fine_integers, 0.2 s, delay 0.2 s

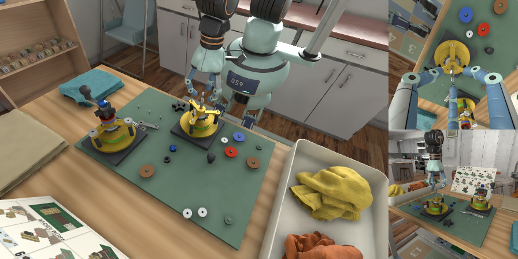R 372 -47 188, 1 1 -100, 100 4 1, 44, tips 0 -30 147, 26 15 147, -26 15 147. Base. Camera 821 136 553, -60 -27 -75, -49 87 8
37152,-4705,18842,-21722,-22675,-275,4375,0,-2973,14661,2615,1488,14686,-2590,1477,14692,0,0,0

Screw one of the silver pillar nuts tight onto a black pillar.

37621,442,18887,-18685,-25246,-159,2347,0,-2381,14547,1842,1105,14468,-1860,1096,14475,-20,-25,0
